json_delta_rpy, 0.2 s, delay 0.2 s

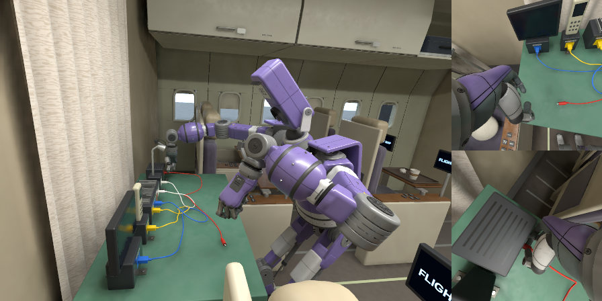R 566 -471 37, 13 56 -82, -15 -80 -57, 0, tips 14 37 106, 18 57 108, 6 45 63, -10 43 56. L 420 223 194, -26 -28 -93, -88 -32 34, 13, tips 17 -27 106, 17 -67 108, 7 -44 74, -10 -40 66. Base. Camera 650 793 569, -30 -91 -29, -95 30 6

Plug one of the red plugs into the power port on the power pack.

{"right": {"grip": 0.04, "thumb": {"thumb_x": 0.1, "thumb_y": -1.4, "thumb_z": 0.2}, "index": {"index_x": -0.4, "index_y": 1.0, "index_z": -0.3}}, "left": {"grip": 0.13}}
